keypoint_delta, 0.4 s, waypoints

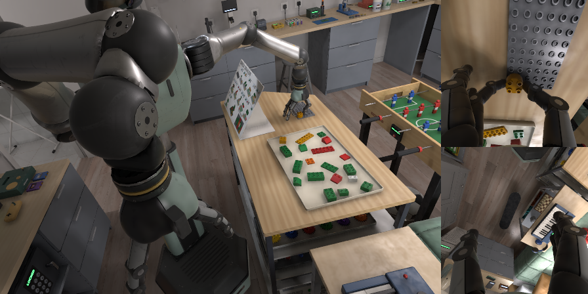R -119 347 215, 0 100 0, 72 0 69, 126, tips 0 -75 145, 23 74 147, 0 74 147, -23 74 147. L 294 803 1262, -1 100 -2, 99 1 17, 25, tips 0 22 144, 23 -77 145, 0 -21 146, -23 -77 145. Base. Camera 1631, -11 60 79, 99 17 0

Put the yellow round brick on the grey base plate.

R499500500501499499501499499 L499499498495500504504501505t500501500i500500500m500499501r500500500 B500500500
